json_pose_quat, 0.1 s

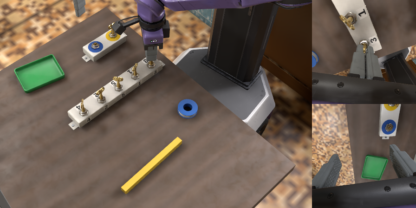R 535 -240 962, 0 0 -100, 0 100 0, 94. L 476 9 874, 0 0 -100, -70 -72 0, 6. Camera 1148 534 1870, -46 -34 -82, -62 78 2
{"right": {"position": [0.535, -0.240, 0.962], "rotation": [0.000, 0.000, 1.000, 0.000], "gripper": 0.094}, "left": {"position": [0.476, 0.009, 0.874], "rotation": [0.001, -0.926, 0.377, -0.001], "gripper": 0.006}}

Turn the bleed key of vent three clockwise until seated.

{"right": {"position": [0.535, -0.239, 0.962]}, "left": {"position": [0.476, 0.010, 0.873], "rotation": [0.001, -0.925, 0.381, 0.000], "gripper": 0.007}}
